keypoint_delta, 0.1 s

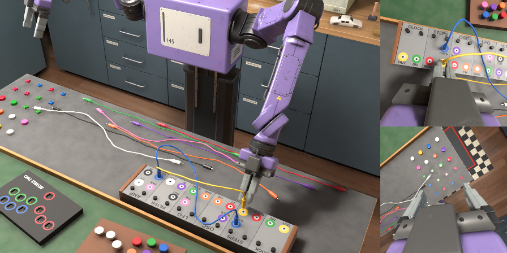R -557 713 1465, -34 90 -26, -60 0 80, 94. L 146 882 818, -29 82 -50, -87 0 50, 10. Base. Camera 972, 0 62 79, 100 0 0

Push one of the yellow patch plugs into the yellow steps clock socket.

R500500500 L501502500508501496491501506 B500500500
